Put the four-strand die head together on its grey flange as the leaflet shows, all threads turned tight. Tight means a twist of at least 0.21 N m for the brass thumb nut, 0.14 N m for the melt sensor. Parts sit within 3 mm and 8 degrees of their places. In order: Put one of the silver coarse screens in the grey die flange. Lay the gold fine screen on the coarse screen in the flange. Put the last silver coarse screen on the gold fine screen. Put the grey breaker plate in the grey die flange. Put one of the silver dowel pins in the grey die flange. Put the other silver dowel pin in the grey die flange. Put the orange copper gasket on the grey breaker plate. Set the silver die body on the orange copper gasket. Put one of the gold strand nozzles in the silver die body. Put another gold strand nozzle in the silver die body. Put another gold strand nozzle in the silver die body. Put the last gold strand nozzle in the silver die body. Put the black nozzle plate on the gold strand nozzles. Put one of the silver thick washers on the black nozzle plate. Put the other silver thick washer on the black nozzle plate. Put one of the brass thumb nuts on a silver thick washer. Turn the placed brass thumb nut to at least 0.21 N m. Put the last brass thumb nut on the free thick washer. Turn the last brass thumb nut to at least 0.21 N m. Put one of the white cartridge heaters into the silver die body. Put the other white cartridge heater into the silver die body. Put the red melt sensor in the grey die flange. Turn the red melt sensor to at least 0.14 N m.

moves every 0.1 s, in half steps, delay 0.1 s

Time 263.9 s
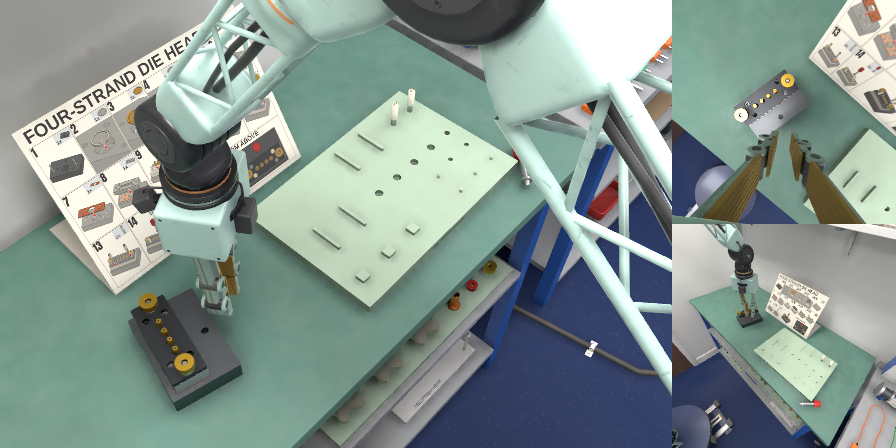C553 R459729397500600499519501598025e518555345

R557498597
R557498597503498499500
R556498598503498499500
R559498597
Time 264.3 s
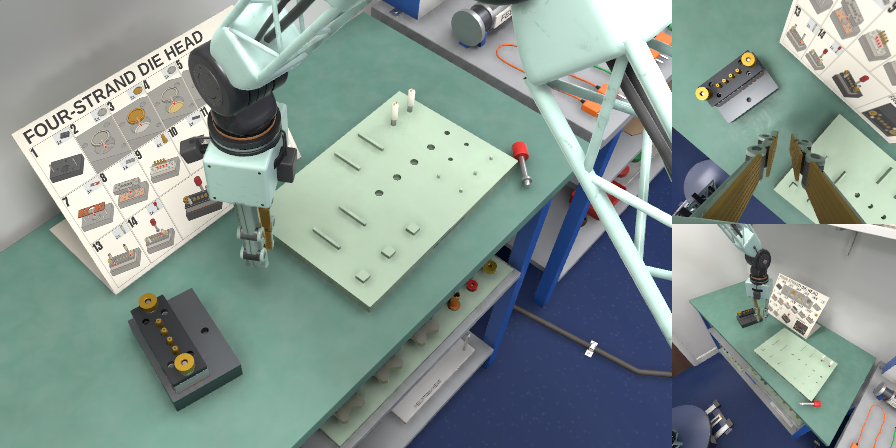C553 R471729417499600499518501598025e526558357

R558500599503498499500
R557500597
R557500597503498499500
R556498598
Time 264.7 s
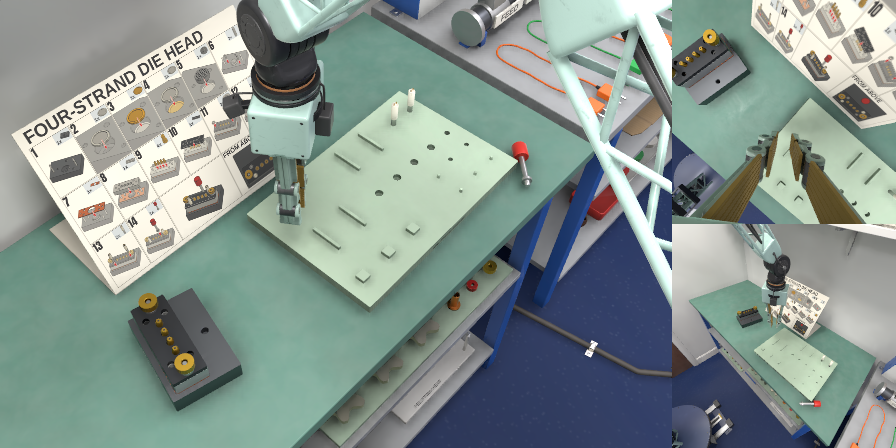C553 R483728437499600499516502599025e533562368

R556500598
R557500597503498497500
R557498597
R559498597504498500500
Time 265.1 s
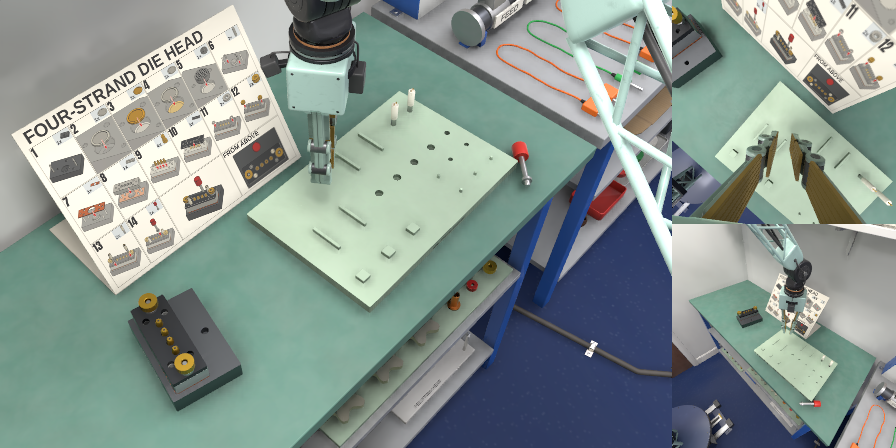C553 R494728457500600498515502599025e541567379

R558500599504498500500
R557498597
R556500598503498499500
R556500598
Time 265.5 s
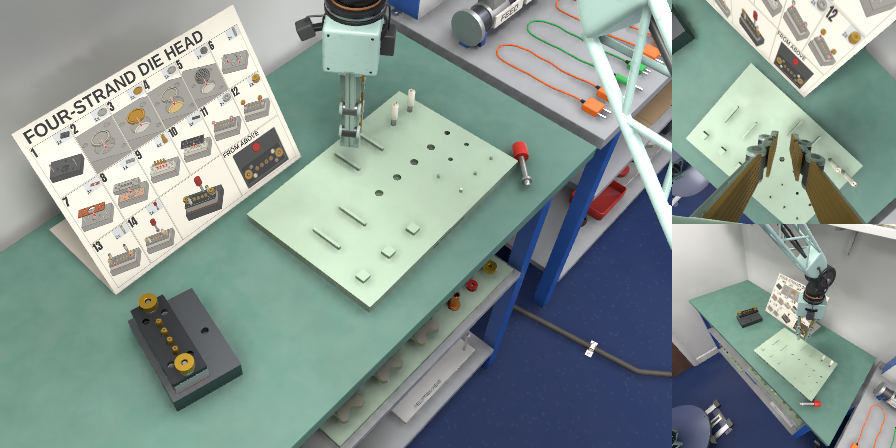C553 R506728477500600499514501599025e548574390

R556500598
R555502596504498500500
R550508587
R543518573
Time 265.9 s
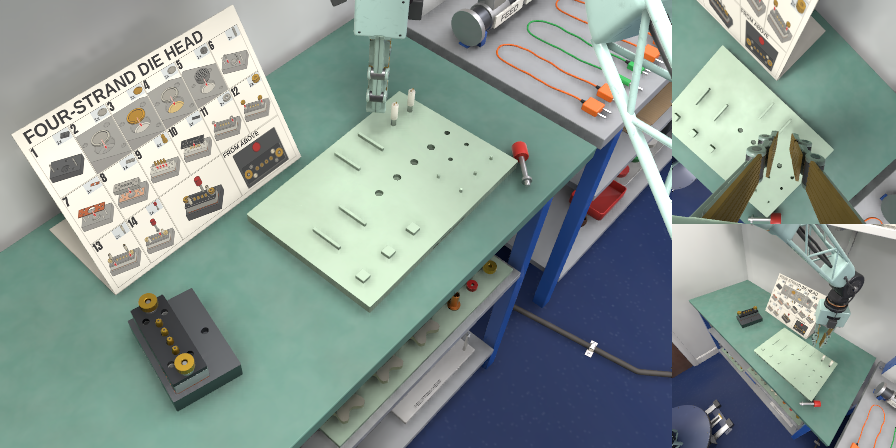C553 R518727497500600498512502599025e556585400

R528522550
R515524529
R506520511
R502514505
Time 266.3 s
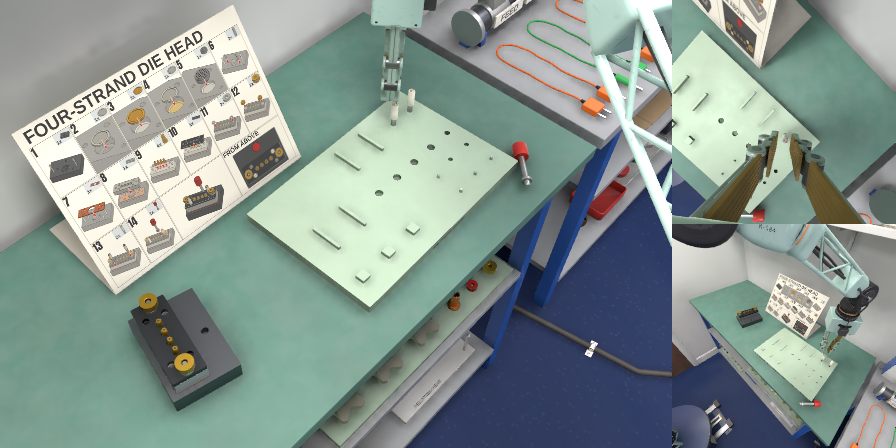C553 R523732506499600499512501599025e560594407

R499506502
R497504501
hold
hold
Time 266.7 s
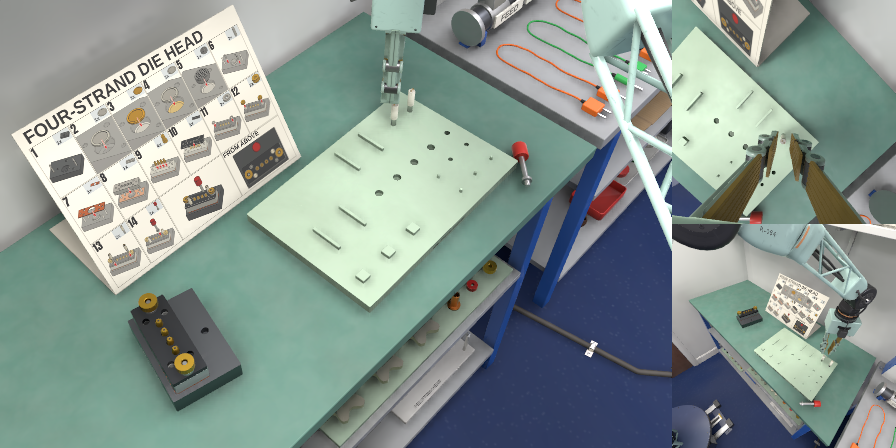C553 R524733507500600500512500599025e559595408

hold
R501516498
R503534499
R502544501
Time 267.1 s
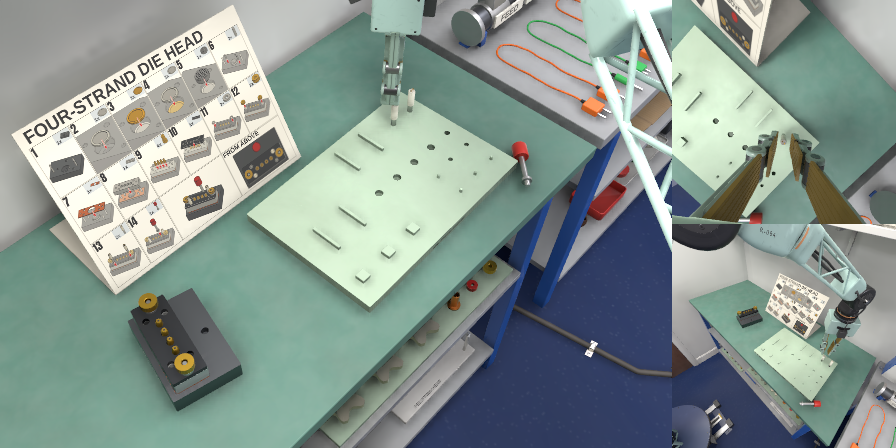C553 R524735506500600500512500599025e559595408

R500540500
R500528500
R500520500
R500510500
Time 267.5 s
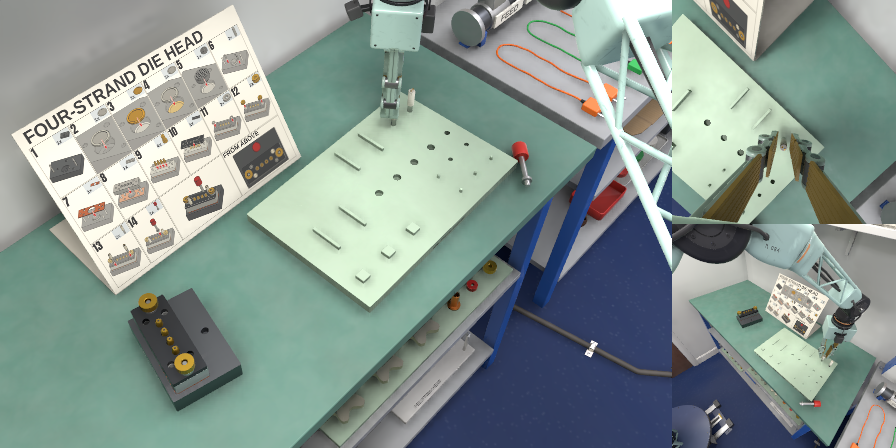C553 R524743507500600500512500599025e559600410

R500508500
hold
hold
R500500500500500500475
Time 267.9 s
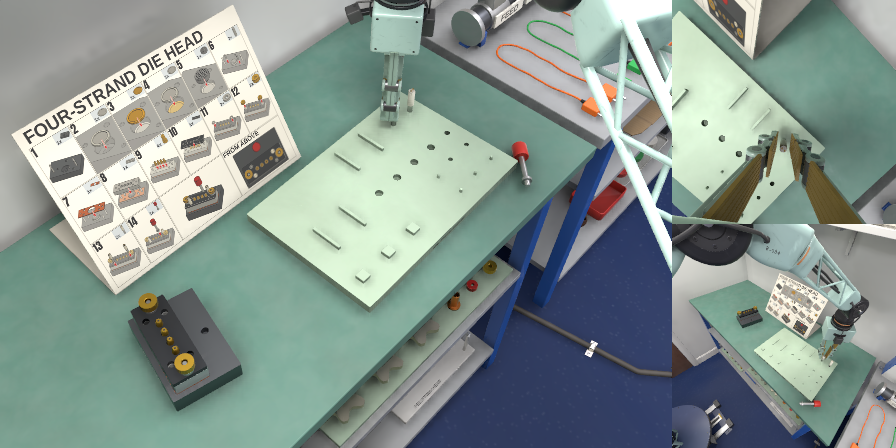C553 R524744507500600500512500599025e559600410

hold
R500500500
hold
hold
hold
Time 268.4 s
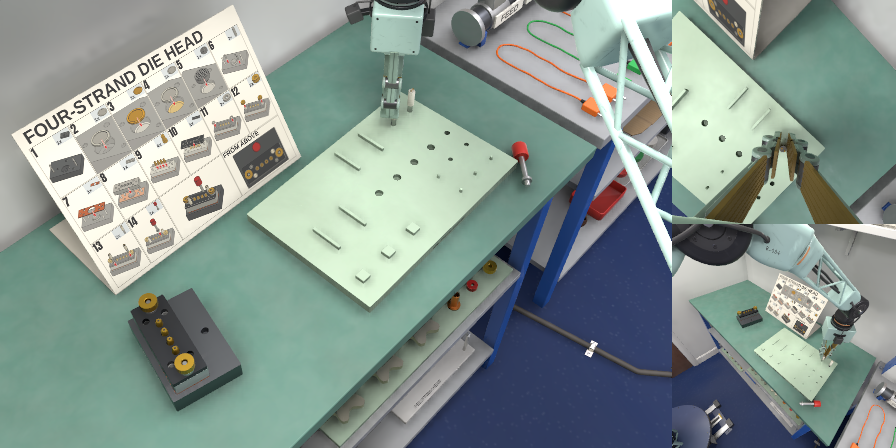C553 R524744507500600500512500599012e559600410

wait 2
R500480500
R497462497500498500500
R487452485500494500500
R473462468498490499500
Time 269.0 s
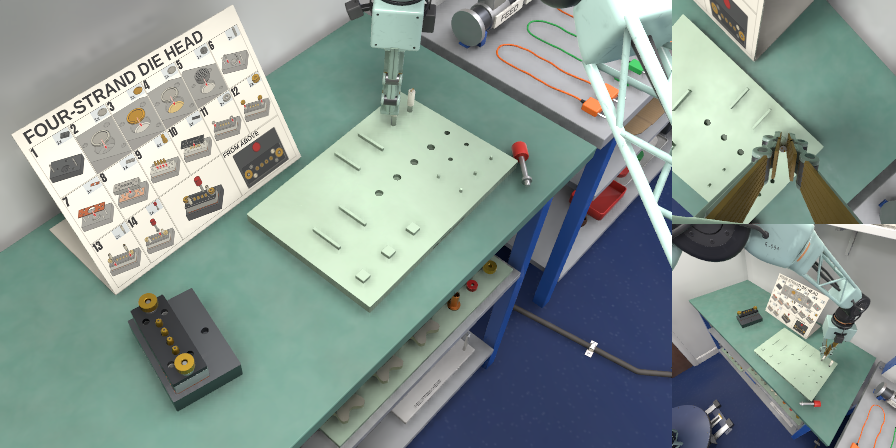C553 R524740506500600500512500599012e559598409

R453474443499480497500
R437480422499472497500
R426484411499466497500
R426484408498464499500
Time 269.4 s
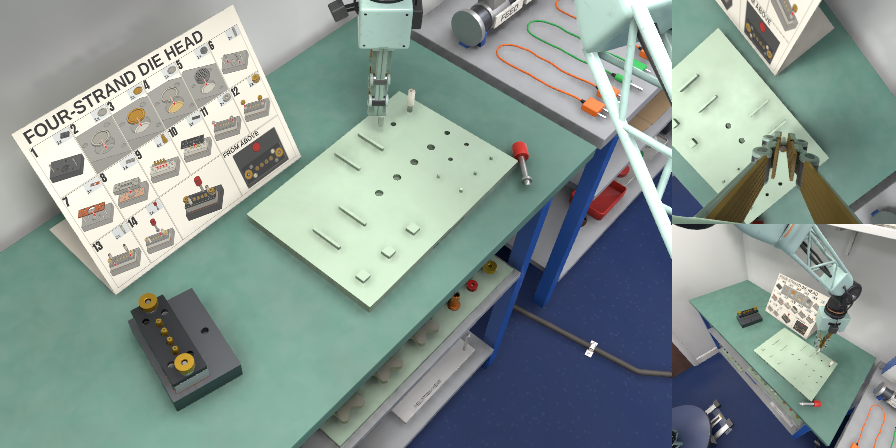C553 R515734496500600501499499600012e554589402

R426484408497464501500
R427484409496466500500
R426486411496466500500
R426486408496464500500
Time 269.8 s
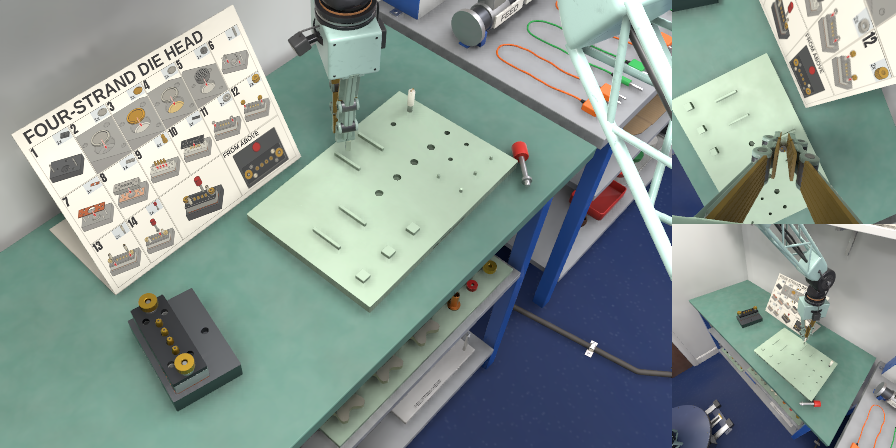C553 R500731477500600502473498596012e545578391

R426486408496464500500
R426486408496466500500
R425486410496466500500
R426484408497464501500
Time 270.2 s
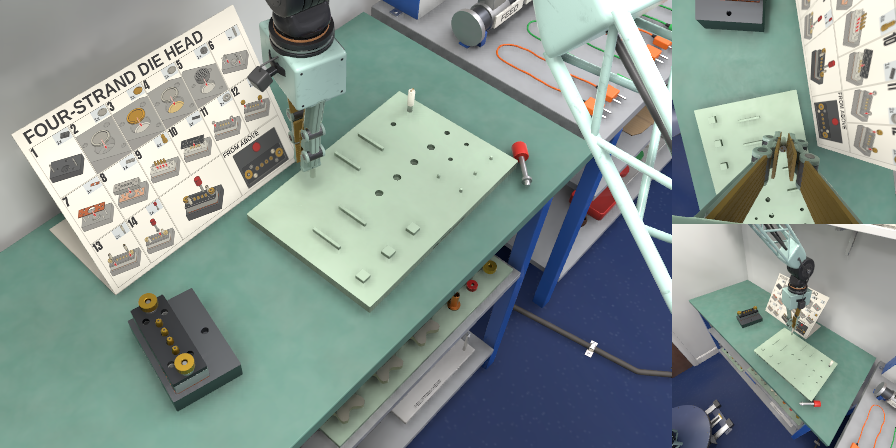C553 R484729459500600501450499587012e536571380

R425486410497464501500
R425486410497464501500
R426486408496464500500
R427486409497466501500
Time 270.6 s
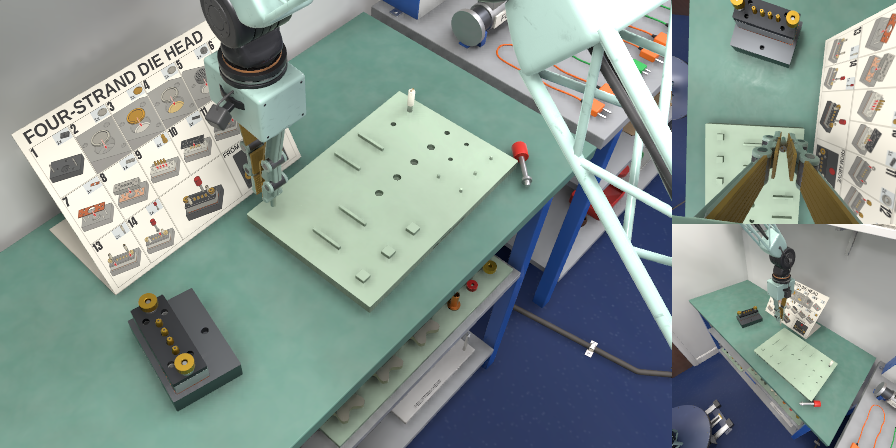C553 R469725440500600501430499571012e527566368

R426486411497466501500
R426484408497466501500
R426486408497464501500
R426486408497464501500
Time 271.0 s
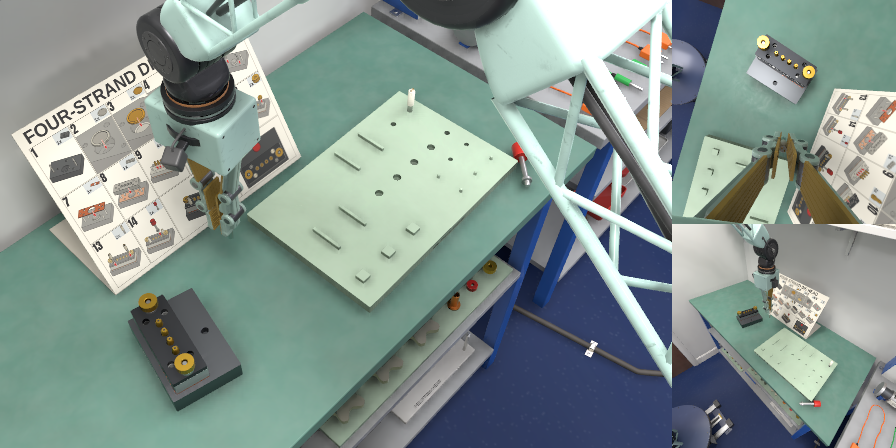C553 R454722421500600501414500551012e519563357

R425486410497464501500
R426486411497466501500
R431490415497468501500
R438494425497472501500
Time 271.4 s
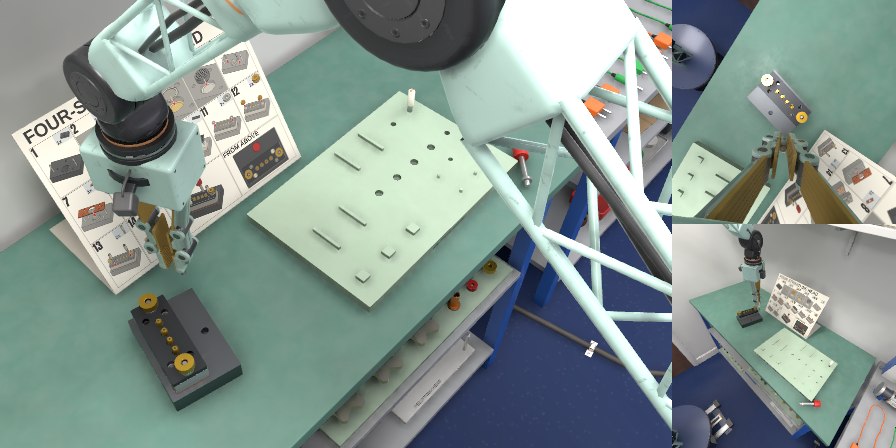C553 R438720402500600501404500528012e511561345

R453504445497480501500
R470512464497488501500
R486516483
R494512493
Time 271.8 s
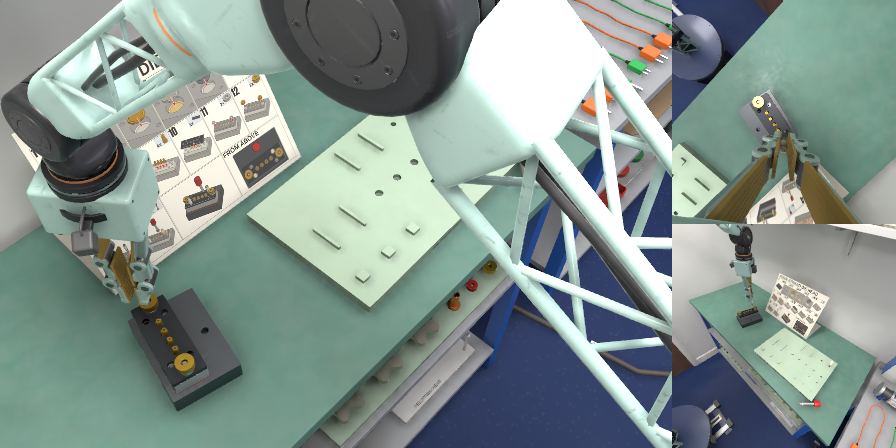C553 R428720390501600501401501513012e505562339

R498508499499500502500
R500506500
hold
hold
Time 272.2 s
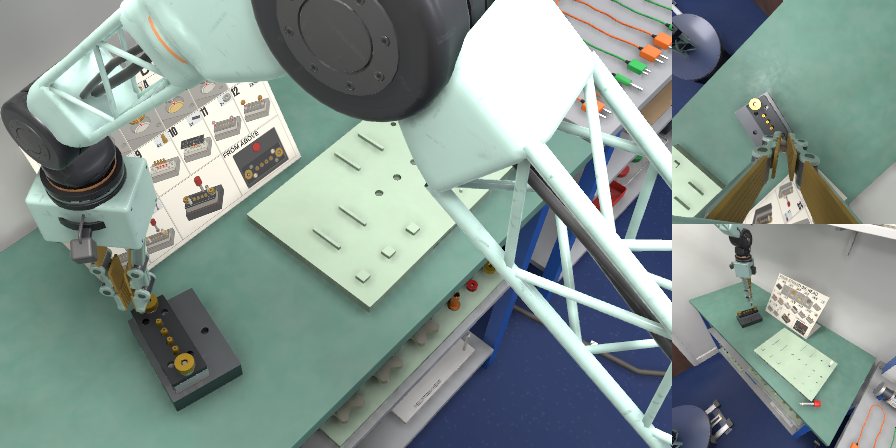C553 R427722389500600500401500512012e504563339

hold
R500520500
R500538500
R499542502
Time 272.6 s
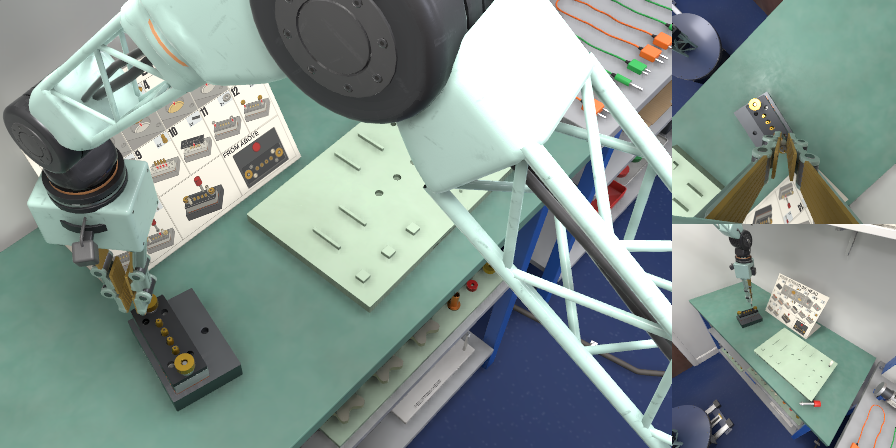C553 R428724389500600500401500512012e504564339

R500526500
R500518500
R500518500
R502514501
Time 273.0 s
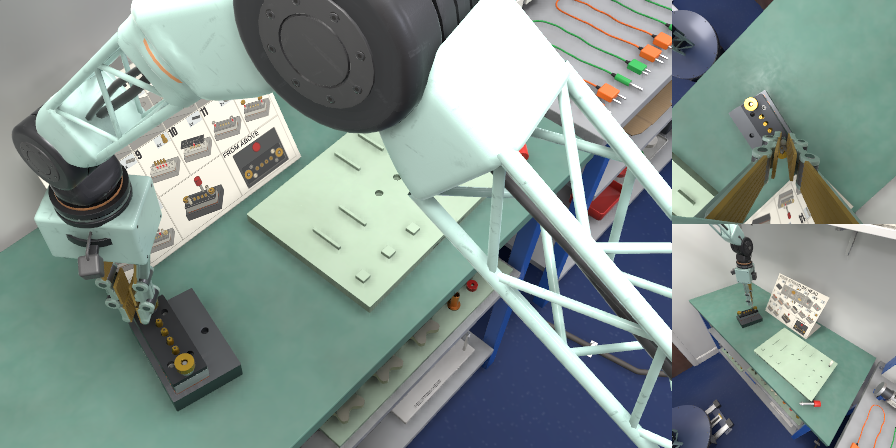C553 R427730389500600500401500512012e501567341

R500508500
R500504500
hold
hold
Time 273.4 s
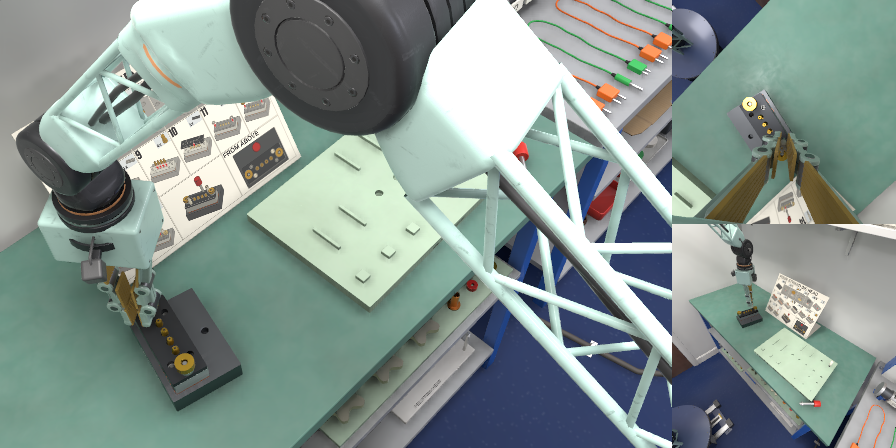C553 R427732389500600500401500512012e501568341

hold
R500508500
R500518500
R500522500
R500516500
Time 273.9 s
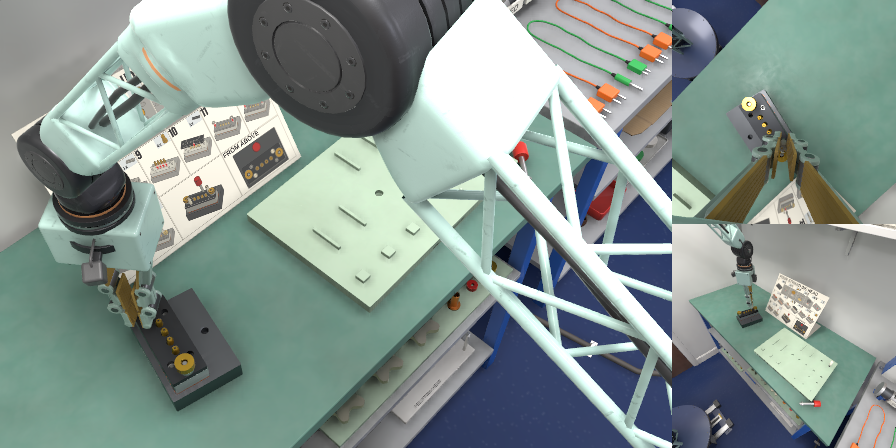C553 R427734389500600500401500512012e500569342

R501508498
R501506498500500500510
R500504500500500500509
R502502501
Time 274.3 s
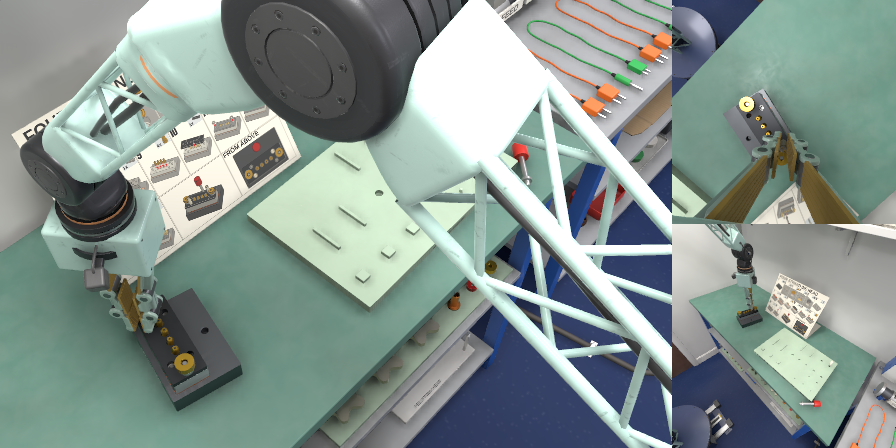C553 R427736389500600500401500512012e499571342

hold
hold
hold
hold
R500478500
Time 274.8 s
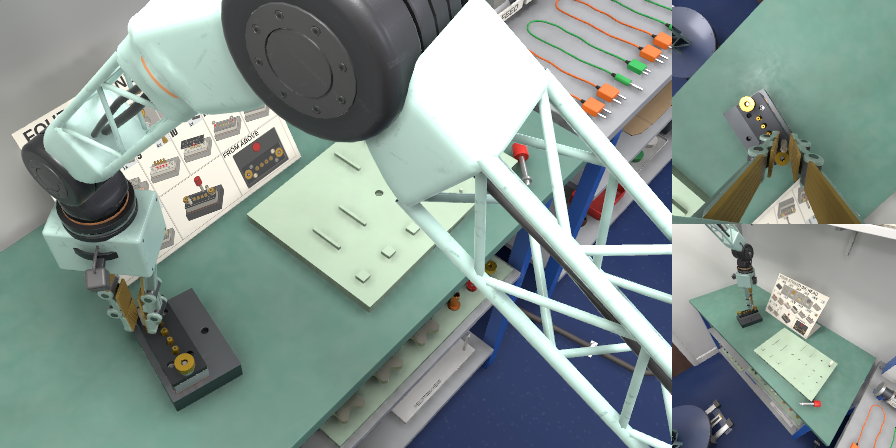C553 R428736389500600500401500512021e499571342

R500456500
R500444500
R504452506
R520470524
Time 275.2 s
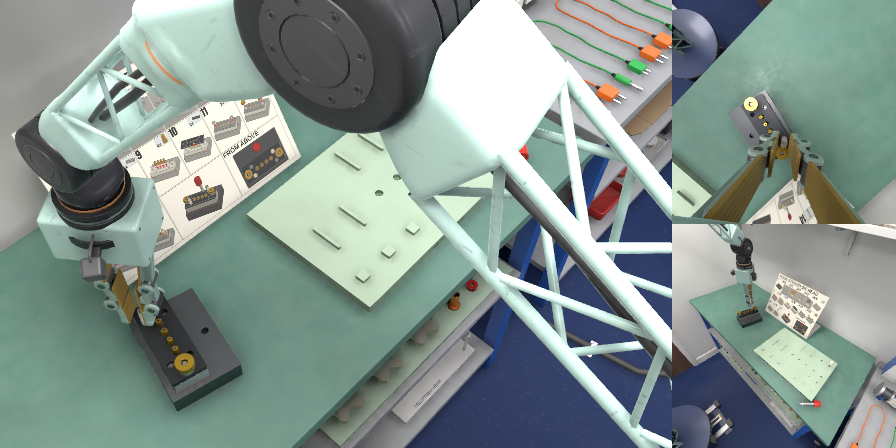C553 R428729389500600501401500512021e502567340

R536482545
R555496567
R568502582500500500504
R575504590
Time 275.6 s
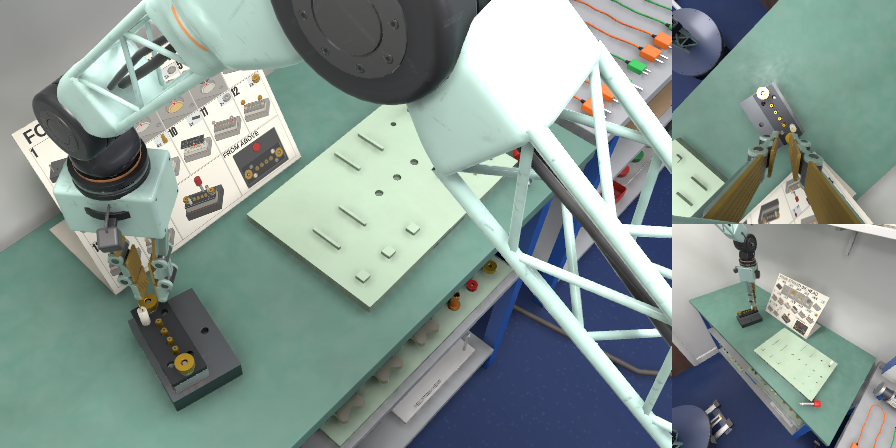C553 R434725397500600500401500512021e507564344

R577502591
R577504591
R576504592501500498500
R574504592
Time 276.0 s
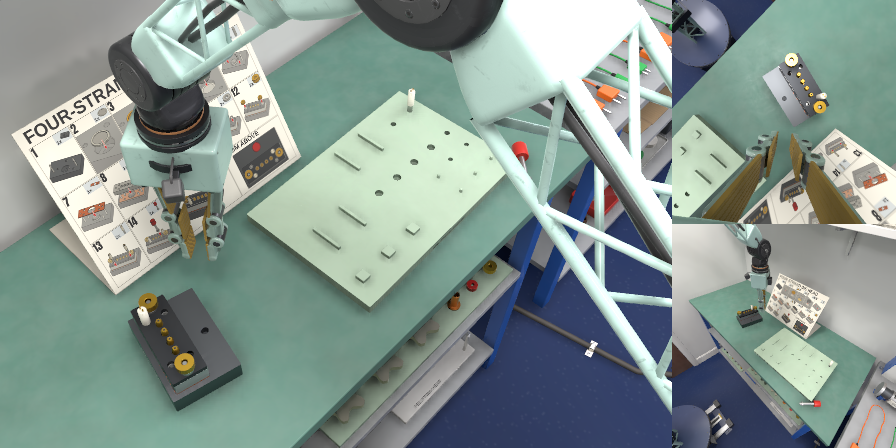C553 R450726416499600500401499512025e516564355

R574502592
R577502591
R577504591
R575504590
